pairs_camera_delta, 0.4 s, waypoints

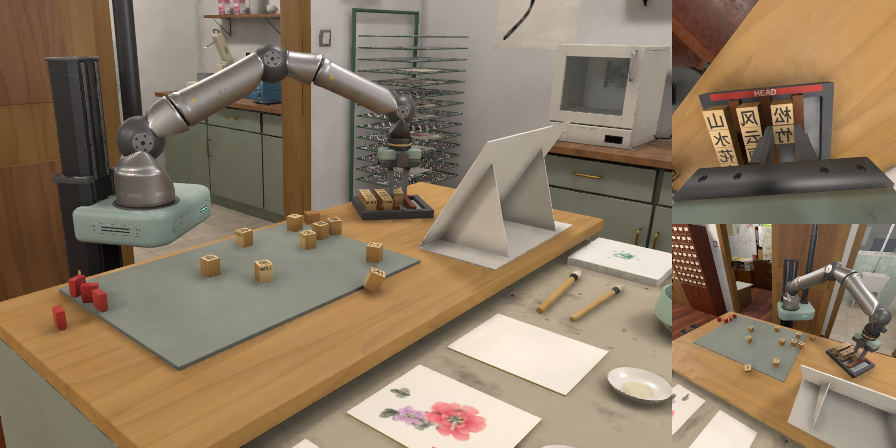R 171 -91 1662, -1 95 30, 99 -3 14, 27. Base. Camera 468, 1 -95 -30

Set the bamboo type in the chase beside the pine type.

position x=+0 y=+2 z=+2 rotation rx=+0.1 ry=+0.0 rz=+0.0 grip=+15 | base forward=+0 left=+0 turn_left=+0.0
